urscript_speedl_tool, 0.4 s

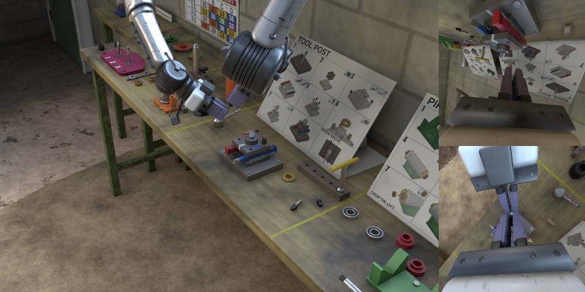R 39 627 1191, -57 82 9, 14 -1 99, 9. L 3 669 1196, 81 57 -12, 15 0 99, 6. Base. Camera 818, 0 55 84, 100 1 0

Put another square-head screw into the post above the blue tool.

speedl(in_tool([0.001, 0.000, -0.002, 0.00, -0.01, 0.00]), a=5) # right
rq_move(255) # right
speedl(in_tool([0.000, 0.000, 0.000, 0.00, 0.00, 0.00]), a=5) # left
rq_move(191) # left
set_base([0.000, 0.000, 0.000])
